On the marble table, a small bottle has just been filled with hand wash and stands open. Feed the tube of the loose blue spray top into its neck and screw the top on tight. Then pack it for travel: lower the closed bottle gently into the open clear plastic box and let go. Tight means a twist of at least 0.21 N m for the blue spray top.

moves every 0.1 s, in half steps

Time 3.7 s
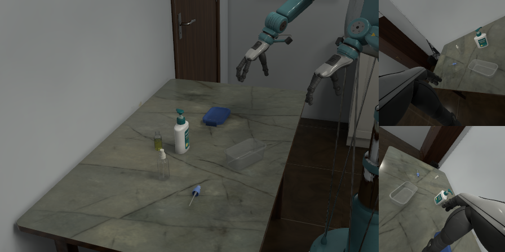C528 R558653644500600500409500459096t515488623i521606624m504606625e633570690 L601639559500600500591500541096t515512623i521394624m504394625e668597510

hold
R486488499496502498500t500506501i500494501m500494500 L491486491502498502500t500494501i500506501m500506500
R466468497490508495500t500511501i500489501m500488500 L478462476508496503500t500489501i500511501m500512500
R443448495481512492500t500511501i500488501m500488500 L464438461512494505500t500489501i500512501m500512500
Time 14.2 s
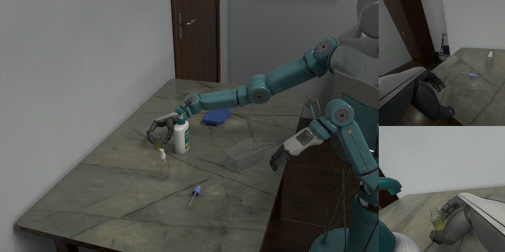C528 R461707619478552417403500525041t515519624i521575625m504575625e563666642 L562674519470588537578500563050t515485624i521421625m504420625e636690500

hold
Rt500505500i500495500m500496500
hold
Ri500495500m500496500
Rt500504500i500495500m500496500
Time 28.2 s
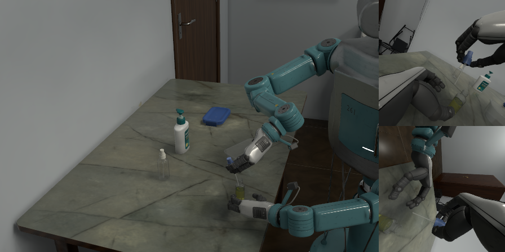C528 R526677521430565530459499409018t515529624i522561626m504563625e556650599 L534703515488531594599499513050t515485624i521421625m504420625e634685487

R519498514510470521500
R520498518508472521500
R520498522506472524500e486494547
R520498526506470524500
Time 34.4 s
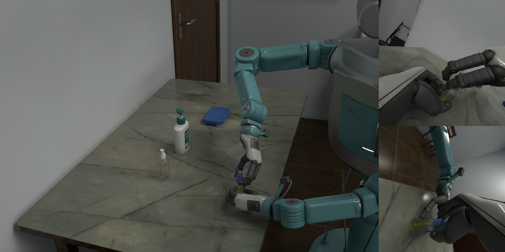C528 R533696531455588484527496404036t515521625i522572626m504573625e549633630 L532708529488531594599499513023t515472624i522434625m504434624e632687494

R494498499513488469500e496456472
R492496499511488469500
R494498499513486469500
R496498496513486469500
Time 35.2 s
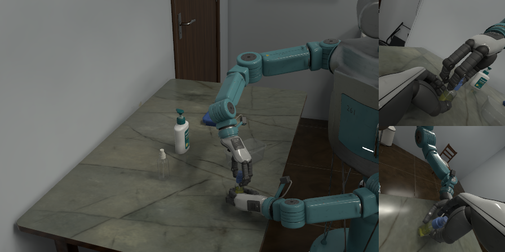C528 R532695530497600498543500410036t515521625i522572626m504573625e549633616 L532708529488531594599499513023t515472624i522434625m504434624e632687494

R500500498507472489500
R500500500504452496500
R500500500500442500500
R500500500500444502500
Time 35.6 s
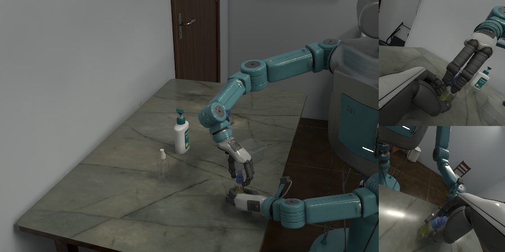C528 R532695530500600499571499429036t515521625i522572626m504573625e551636604 L532708529488531594599499513023t515472624i522434625m504434624e632687494

R500502500500464500500
hold
R500500500
hold
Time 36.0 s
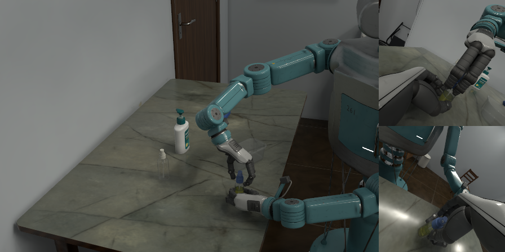C528 R532695530501600499578499438036t515521625i522572626m504573625e554637597 L532708529488531594599499513023t515472624i522434625m504434624e632687494

hold
hold
R498500500t500507500i499492500m500494500
R498500500500502502500t500513500i499486500m500488500 Lt504477492i498518494
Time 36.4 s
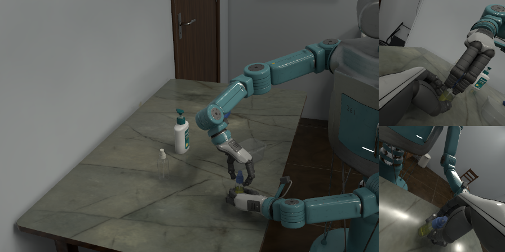C528 R532695530500600499578499437029t515525625i521568626m504569626e554637597 L532708528488531594599499513023t515472624i522434625m504434624e632687494

Rt500513500i500492499m500488500
R500500498500504500500t500501500i500493499m500494500
R500500498t501504498i500493498m500500499
R500500498500508500500t501511496i499490497m500499498
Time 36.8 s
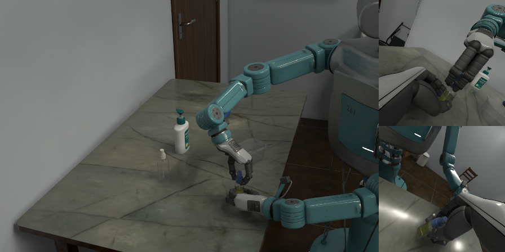C528 R531695530500600500576500435019t515528625i521561626m504561625e553637597 L532708528488531594599500513023t516472624i520434625m504434624e632687494

R500500500500538500500t502519494i499488496m500497498e483490554
R500500500500572500500t502519495i499487496
R500500504500590498500t504518495
R500500502498594498500e485460584
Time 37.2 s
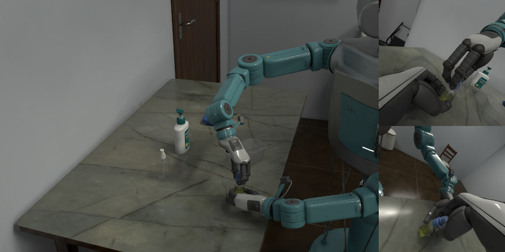C528 R531695530500600500542501409016t513530624i522562626m504560624e549634612 L532708528488531594599500513023t516472624i520434625m504435624e632687494

R500500500498584500500m501497499
R502500500498570500500e496436522
R502500498500562498500
R500500500500558498500
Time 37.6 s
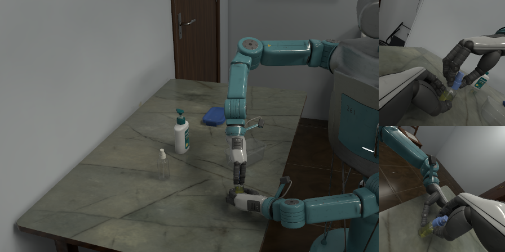C528 R531695530499600500485500401016t513530624i522562626m504560624e549621619 L532708529488531594599500513023t516472624i520434625m504435624e632687494

R502500500500556498500t505514496i499489496m500498499e505456488
R502502500500556498500t505512497e502492498
R502502498498556498500t506512497e497526506
R500500500498566500500t506515496i499488496m500497499e496544502
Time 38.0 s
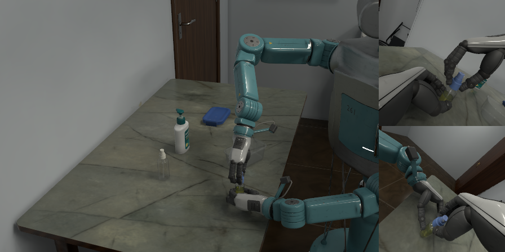C528 R532696530500600500447500415016t514530624i522562626m504560624e549618618 L532708529488531594599500513023t515472624i520434625m504435624e632687494

R498500500500584500500t506516495i499487496
R498500498500598500500t505517495m500497499
R502500498500602500500i499486495
R502500500500602500500e513514421
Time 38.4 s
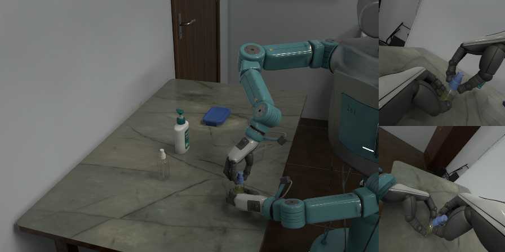C528 R532695530500600499405500468015t515530624i522562626m504560624e549624611 L532708528488531594599500513023t515472624i520434625m504435624e632687494

R500500500500602500500
R502500500502602500500 Lt502477492i500517494
R502500500502602498500e530524413
R504500502502582498500
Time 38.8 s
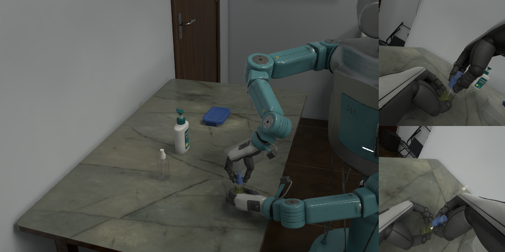C528 R531696530500600499407500537015t515530624i522562626m504560624e554628594 L532708528488531594599499513022t516472624i521434625m504435624e632687494

R504500502502542500500
hold
R502500500500502498500t505514496i498487496
Rt505512497i498489497m500499500
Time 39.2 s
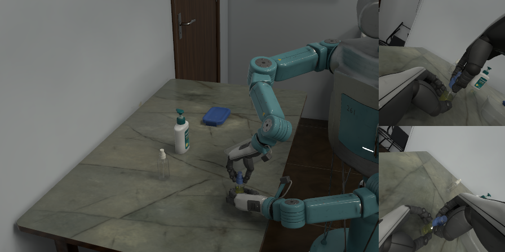C528 R532696530500600500412500547016t515530624i522562626m504560624e556630589 L532708528488531594599499513022t515472624i521434625m504435624e632687494

Rt504509498i498492498
Rt501503499i500497499
R500500500500498500500t499500500i501500500m500501500
R500500500500496500500t499499500i501501500
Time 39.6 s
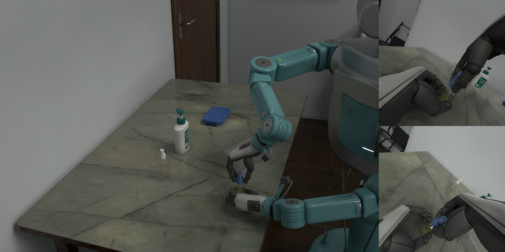C528 R532695530500600500411500547018t515528625i522563627m504560624e556629589 L532708528488531594599499513022t515472624i521434625m504435624e632687494

R500502500500490500500t499499500i500501500m500502500
R500502500500458500500t500498500i500502500m500503500
R498500500500422500500t500495500i500506499m500507500e475476560
R498500500500404500500i499508499m500508501
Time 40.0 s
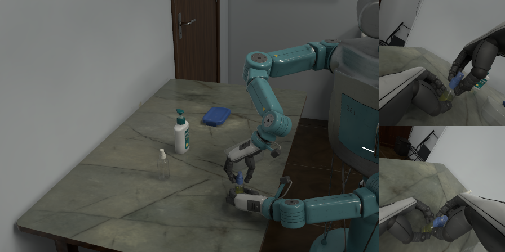C528 R532696530500600500402500519024t515526625i522566626m504564624e553627596 L532708528488531594599499513022t515472624i521434625m504435624e632687494

R500500500500400500500i499505499m500505501
R502502500500400498500t500499500i499501500e481482582
R500500502500400498500
R498498500498402500500i500499500
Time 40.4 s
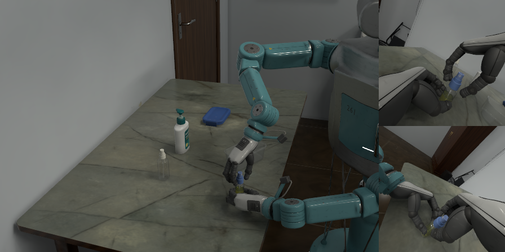C528 R532696530500600500420500440032t515523625i521571626m504569625e549623612 L532708529488531594599499513022t515472624i521434625m504435624e632687494

R498500500498404500500e496486551
R498500500500416498500e500474524
R498498500500432498500
R498498498498438500500t500501500
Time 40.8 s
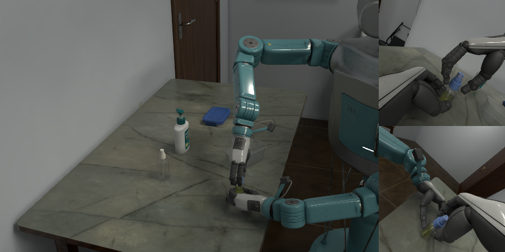C528 R532696530501600500465501406031t515523625i521570626m504569625e549620619 L532708528488531594599500513022t515472624i521434625m504435624e632686494

R496500498498440500500
R498500498500440500500e499554506
R500500498500438502500e500570500
R500500500500432502500e505576486
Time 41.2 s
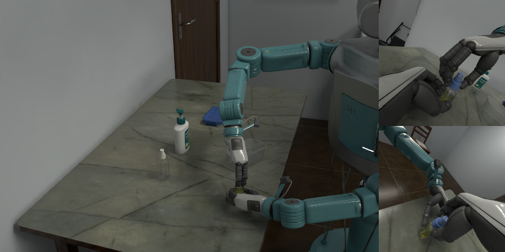C528 R532696530500600500502500400031t515524625i521570626m504569625e548630620 L532708529488531594599499513022t515472624i521434625m504435624e632687494

R500500502500416500500
R500502500500406500500
R500502498500408500500
R500500498500416502500
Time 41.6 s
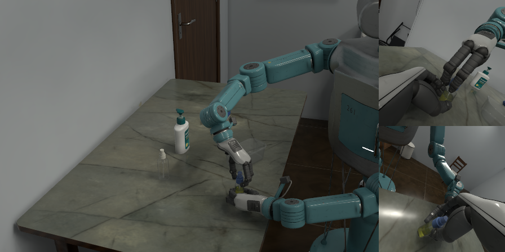C528 R532696530501600500566499425031t515524625i521570626m504569625e551639606 L532708529488531594599499513022t515472624i521434625m504435624e632687494

R500498500500446502500
R500500500500478502500
hold
R498500502
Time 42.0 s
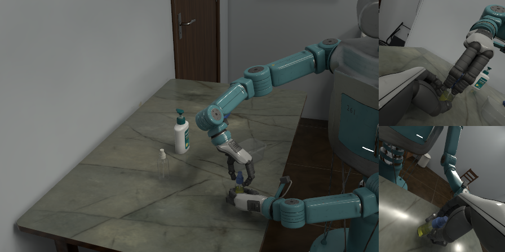C528 R532696530500600499578499438031t515524625i521570626m504569625e554639596 L532708529488531594599499513022t515472624i521434625m504435624e632687494

hold
R498500500
hold
hold
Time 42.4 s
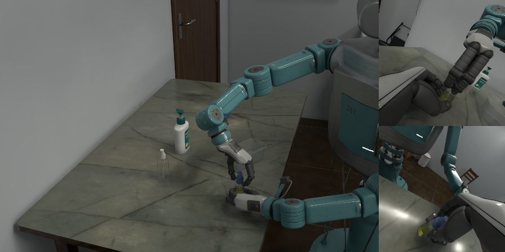C528 R531696530500600500578500437031t515524625i521570626m504569625e554639596 L532708528488531594599499513022t515472624i521434625m504435624e632687494

Rt500506500i500494500m500496501
R500500498500502500500i500488500m500490501
Rt500506500i500494500m500493500
R498500498500502500500t500501499i500494499m500494499
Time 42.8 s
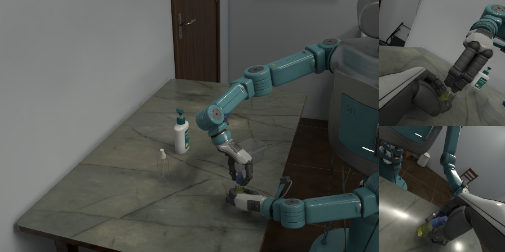C528 R531696530500600500577500437019t515528625i522563626m504561626e554639596 L532708528488531594599499513022t515472624i521434625m504435624e632687494

R498500500500504500500t501507498m500499499
R498500500500510500500t501512496i499492497m500498498
R498500500500536500500t501517495i499489496m500497498e483498554
R500500500500566500500i499488496
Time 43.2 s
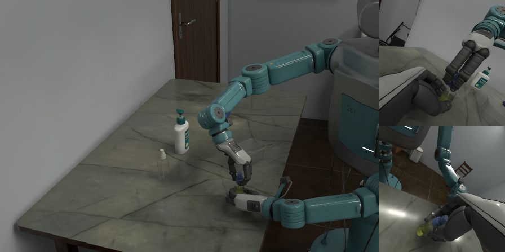C528 R531696529500600500569500428016t514530624i522563626m504560624e553639601 L532708528488531594599499513022t515472624i521434625m504435624e632687494

R500500502500584500500t503515496
R500500502498594500500e482474588
R500500500498590498500e488452565
R502500502498578498500
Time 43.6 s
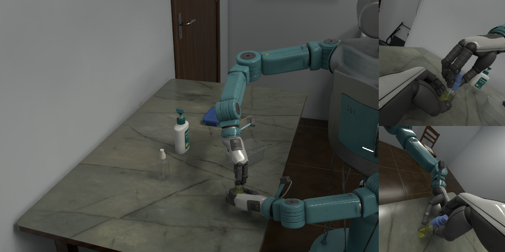C528 R531696530499600500506501400015t514531624i522563626m504559624e549633619 L532708528488531594599499513022t515472624i521434625m504435624e632687494

R502500500498570498500
R502500500498566498500e500446502
R502500500500564498500
R502500500500564498500
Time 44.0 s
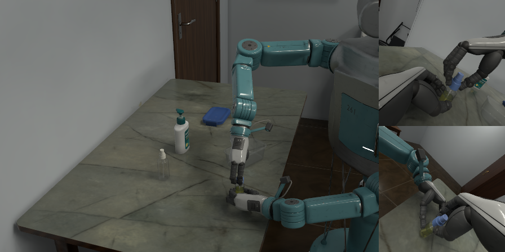C528 R531696530500600501460500408015t513531624i522563626m504559624e549623620 L532708529488531594599500513022t515472624i521434625m504435624e632686494

R500500498500568498500
R500500498500582500500
R500500498500596500500t505514496e502512456
R500500500498602500500
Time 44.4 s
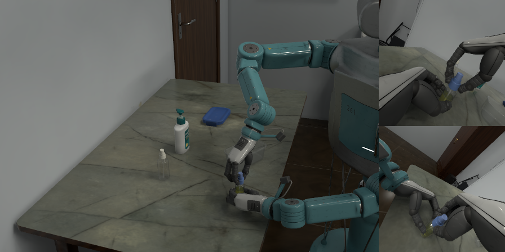C528 R531696530501600500415500448015t514531624i522563626m504559624e549624615 L532708528488531594599499513022t515472624i521434625m504435624e632687494

R500500500500604500500e512512427
R502500500500604500500
R502500498502604500500e526518409
R502500500502604500500
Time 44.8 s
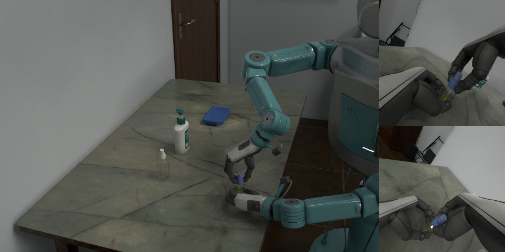C528 R531696530500600499402500519015t514531624i522563626m504559624e552627599 L532708528488531594599499513022t515472624i521434625m504435624e632687494

R502500500502596500500
R504500502502560500500
hold
R502500500500504498500
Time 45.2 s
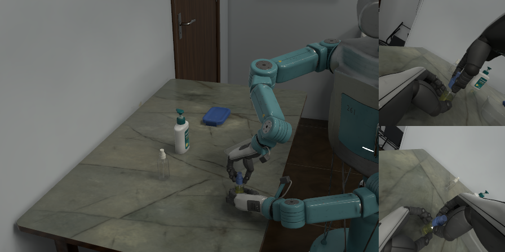C528 R532696530499600500415499552015t514531624i522563626m504559624e557631588 L532708528488531594599499513022t516472624i521434625m504435624e632687494

hold
Rt505514496
Rt502507499i499494499m500499500 Lt501477493i499518494m501504499
R500500500500498500500t499500500i500501500m500501500
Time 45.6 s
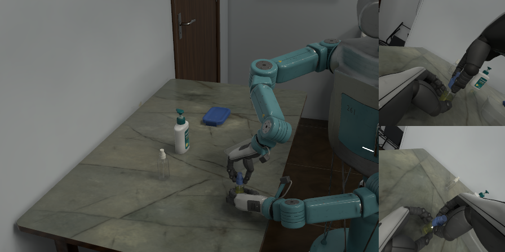C528 R532696530500600500415500552016t514530624i522563626m504559624e557631588 L532708528488531594599499513022t515472624i521434625m504435624e632687494

R500500500500496500500t500499500
Rt500499500i500502500m500502500
R500500500500472498500t501498500i500502500m500503500e488486521
R500500500500432500500t501497500i500503500m500504500
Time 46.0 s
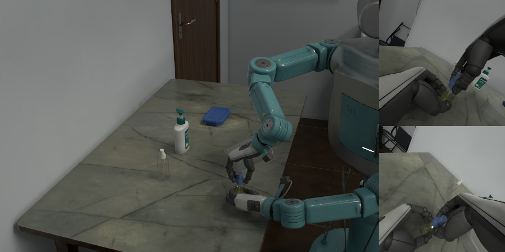C528 R532696530500600500408500538021t514528624i522566626m504562624e556630590 L532708528488531594599499513022t515472624i521434625m505435624e632687494

R498500500500406500500t501495500i500505500m500508501
R500500500500400500500e473476585
R500500500500398498500t500498500
R500500500500398498500e483482584
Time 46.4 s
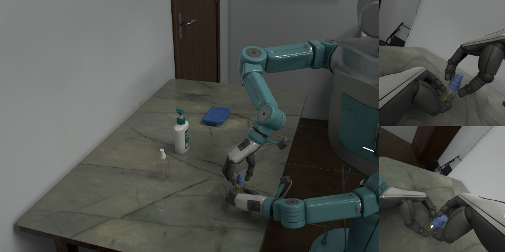C528 R532696530500600500406500466031t515524624i522570626m504569625e550626606 L532708528488531594599499513022t515472624i521434625m505435624e632686494

R498502502498398500500
R498500500498398500500i499499500
R500500500500408498500e497480538
R498500498500426498500e501470514
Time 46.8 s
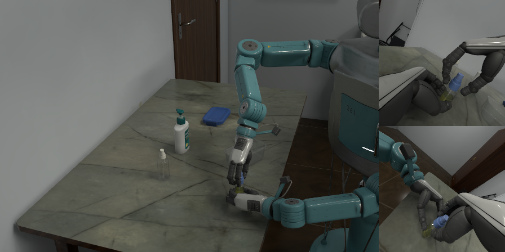C528 R532696530500600501449501414031t515524625i521570626m504569625e548623619 L532708529488531594599499513022t515472624i521434625m505435624e632687494

R496498498498438500500
R498498498498440500500
R498502500500440500500e499540510
R498500498500440500500e499568506
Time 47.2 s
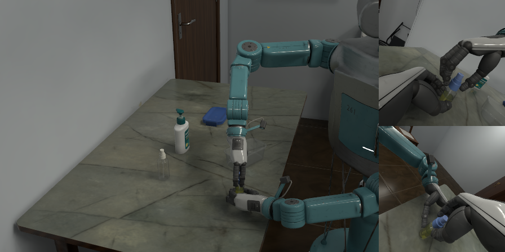C528 R532696530500600500490500400031t515524625i521569626m504569625e548624620 L532708528488531594599499513022t515472624i521434625m505435624e632687494

R500500500500438500500e504580498
R498500500500424500500e509580471
R498502500500408502500
R502504500500404500500
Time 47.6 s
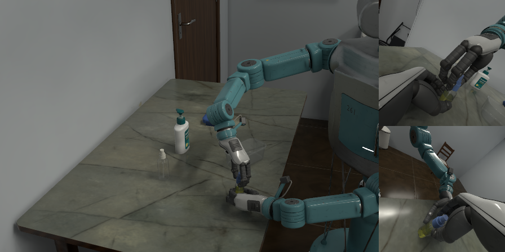C528 R531696530500600500546500411031t515524625i521569626m504569625e550639614 L532708529488531594599499513022t515472624i521434625m505435624e632687494

R500500498500408502500
R500500500500428502500
R500498500500462502500
hold
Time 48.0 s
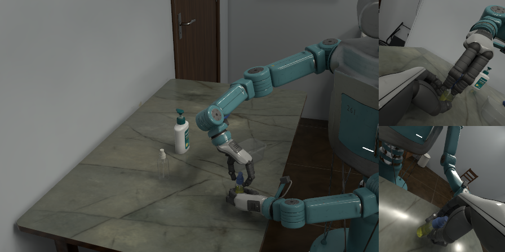C528 R532696530500600499578499437031t515524625i521569626m504569625e554640596 L532708528488531594599499513022t515472624i521434625m505435624e632687494

hold
hold
R500502498500502500500t500503500i500495500m500499501 Lt503477492m500505498
Rt500509500i500493500m500493501
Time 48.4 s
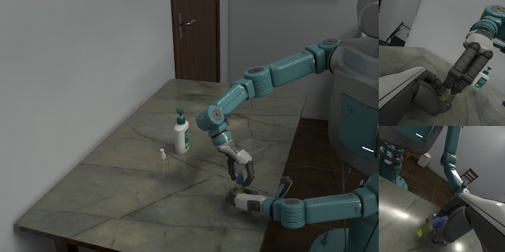C528 R532696530500600499578500437027t515525625i521567626m504569625e554640596 L532708528488531594599499513022t515472624i521434625m505435624e632687494

R498500498500502500500t500511500i500492499m500490500
R498500498500504500500t500505500i500493500m500494500
R500500498t501502499i500496499m500499499
R500500500500508500500t501508498i500493498m501499499
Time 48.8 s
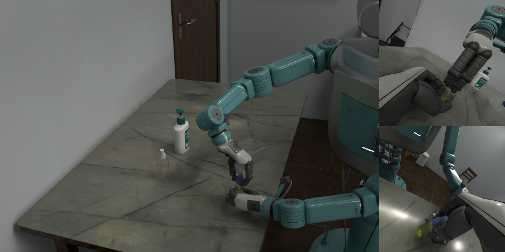C528 R532696529500600499576500435019t515528625i521563626m504561625e554640597 L532708528488531594599499513022t515472624i521434625m505435624e632687494

R500502500500538500500t502515495i499490496m501497498
R498502500500570500500t502518494i499488496m500496498e474500597
R500500504500586500500
R500500502500592500500t503516495m500497499
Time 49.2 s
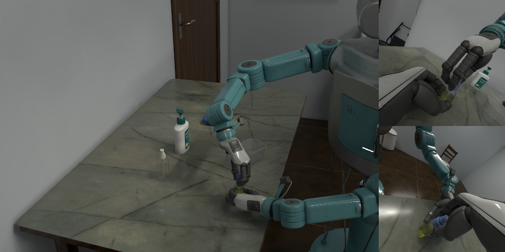C528 R531696530499600501536501407016t514531624i521563626m504560624e550639612 L532708528488531594599499513022t515471624i521434625m505435624e632687494

R502500500498588498500
R502498500498580498500
R502500500498576498500
R502500498498576498500
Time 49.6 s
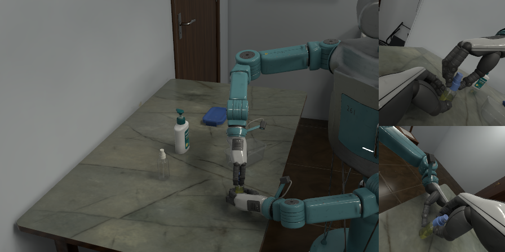C528 R532696530500600500478500402016t513531624i521563626m504560624e549634623 L532708529488531594599499513022t515472624i521434625m505435624e632687494

R502500500500576498500
R500500500500578498500
R500500498500588500500
R498500500500598500500
